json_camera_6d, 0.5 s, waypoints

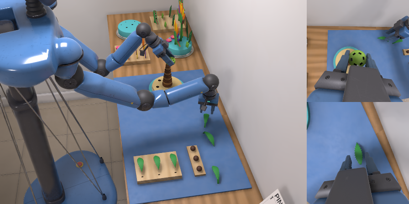R 272 41 1855, 4 60 80, 98 13 -14, 43. L 92 -219 1903, 63 60 50, -7 68 -73, 50. Base. Camera 2193, 0 -73 -68
{"right": {"position": [0.272, 0.041, 1.855], "rotation": [0.190, -0.792, 0.581, 0.981, 0.132, -0.141], "gripper": 0.043}, "left": {"position": [0.092, -0.219, 1.903], "rotation": [0.774, -0.428, -0.466, -0.066, 0.678, -0.732], "gripper": 0.050}, "base": [0.000, 0.000, 0.000]}

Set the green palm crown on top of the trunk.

{"right": {"position": [0.272, 0.041, 1.855], "rotation": [0.190, -0.791, 0.581, 0.981, 0.131, -0.142], "gripper": 0.043}, "left": {"position": [0.082, -0.249, 1.930], "rotation": [0.768, -0.469, -0.436, -0.006, 0.676, -0.737], "gripper": 0.046}, "base": [0.000, 0.000, 0.000]}
